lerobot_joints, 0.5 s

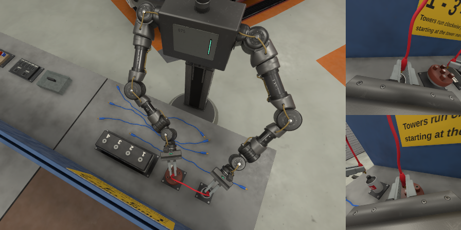R joints 54 2 -97 62 23 -33 67, 696 94 151, 85 43 -29, 45 -89 0, 13. L joints 58 46 -98 77 18 -7 77, 716 293 159, 86 -41 -32, -43 -90 0, 13. Torso joints 859. Base. Camera 799 178 1191, -37 -18 -91, -36 93 -4
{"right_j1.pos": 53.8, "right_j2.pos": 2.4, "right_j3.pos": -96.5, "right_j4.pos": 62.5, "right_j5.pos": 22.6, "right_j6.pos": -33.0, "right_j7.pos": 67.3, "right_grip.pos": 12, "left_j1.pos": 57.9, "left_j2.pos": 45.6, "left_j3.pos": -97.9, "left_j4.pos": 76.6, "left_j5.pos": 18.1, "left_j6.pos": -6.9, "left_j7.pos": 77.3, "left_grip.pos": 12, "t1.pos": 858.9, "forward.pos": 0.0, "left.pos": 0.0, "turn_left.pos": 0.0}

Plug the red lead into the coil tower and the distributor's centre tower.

{"right_j1.pos": 49.9, "right_j2.pos": -0.4, "right_j3.pos": -100.0, "right_j4.pos": 53.7, "right_j5.pos": 33.4, "right_j6.pos": -25.2, "right_j7.pos": 65.8, "right_grip.pos": 0, "left_j1.pos": 52.1, "left_j2.pos": 42.8, "left_j3.pos": -96.5, "left_j4.pos": 70.1, "left_j5.pos": 27.3, "left_j6.pos": -1.4, "left_j7.pos": 75.4, "left_grip.pos": 0, "t1.pos": 859.0, "forward.pos": 0.1, "left.pos": 0.0, "turn_left.pos": 0.0}
